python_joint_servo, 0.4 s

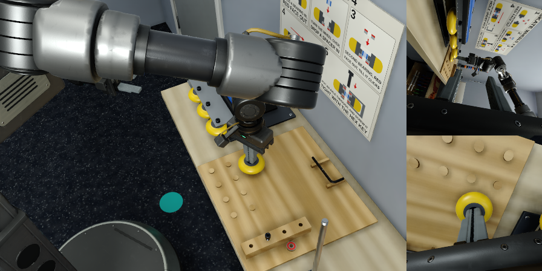R joints 59 61 -103 100 -52 -21 134, 373 -435 786, 0 0 -100, 18 98 0, 2. L joints 17 21 -50 83 -34 25 105, 409 -39 882, 13 -99 0, 0 0 100, 46. Torso joints 841. Camera -185 -747 1605, 52 43 -74, 51 -85 -13
right.servo_j([1.036, 1.060, -1.802, 1.739, -0.906, -0.360, 2.336])
right.gripper.move(0.002)
left.servo_j([0.288, 0.374, -0.871, 1.452, -0.596, 0.433, 1.834])
left.gripper.move(0.046)
torso.move(0.841)

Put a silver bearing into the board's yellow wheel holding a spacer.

right.servo_j([1.031, 1.061, -1.802, 1.754, -0.905, -0.371, 2.345])
right.gripper.move(0.006)
